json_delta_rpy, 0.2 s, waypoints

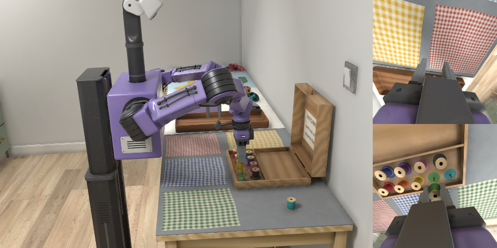R 425 -37 86, 0 0 -100, 0 -100 0, 27. L 348 339 139, 0 0 -100, -100 1 0, 42. Base. Camera 230 -1493 762, -1 94 -34, 100 -1 -5

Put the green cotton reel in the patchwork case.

{"right": {"position": {"x": -0.3, "y": 2.4, "z": -10.4}, "rotation": {"roll": 0.2, "pitch": -0.1, "yaw": 0.0}, "grip": 0.23}, "left": {"position": {"x": -0.1, "y": -0.3, "z": 0.2}}, "base": {"forward": -0.2, "left": 0.0, "turn_left": 0.0}}
